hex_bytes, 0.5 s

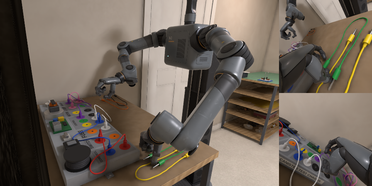R -190 273 835, -40 87 -29, -72 -49 -49, 9, tips 18 28 108, 26 65 108, 6 44 75, -13 40 67. L 55 403 543, -10 99 6, 21 8 -97, 20, tips 17 -21 108, 26 -71 109, 6 -44 75, -13 -40 67. Base. Camera 408, 1 28 96, 100 -4 0

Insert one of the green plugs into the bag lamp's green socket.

800800800800800800E7080080080080080080080080080080080080080980585E800800800CAC800800800800800800800800800800800800800800800
